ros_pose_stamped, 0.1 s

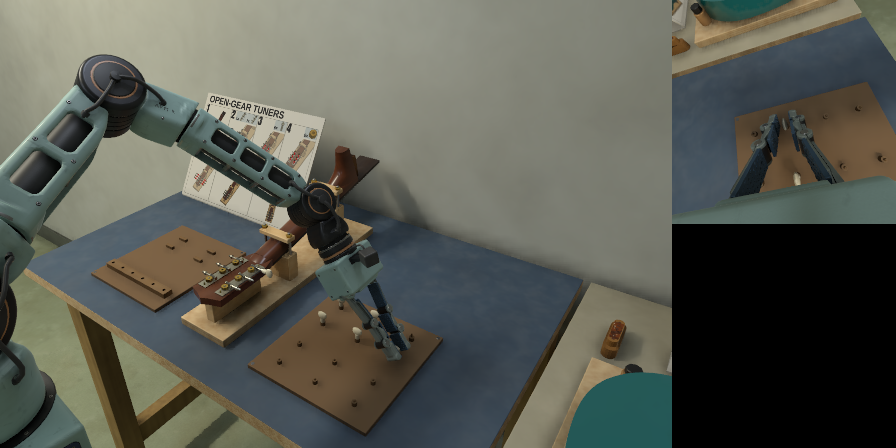R 568 -201 34, 7 -61 -79, -99 -10 -1, 18. Base. Camera -5 -602 672, 64 59 -50, 67 -74 -2
pose: {position: {x: 0.5681, y: -0.2015, z: 0.0337}, orientation: {x: 0.701, y: -0.636, z: 0.242, w: 0.213}}
gripper: {position: 0.0185}
base: {forward: 0.0000, left: 0.0000, turn_left: 0.000}

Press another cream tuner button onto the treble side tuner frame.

pose: {position: {x: 0.5680, y: -0.2018, z: 0.0338}, orientation: {x: 0.704, y: -0.633, z: 0.243, w: 0.212}}
gripper: {position: 0.0005}
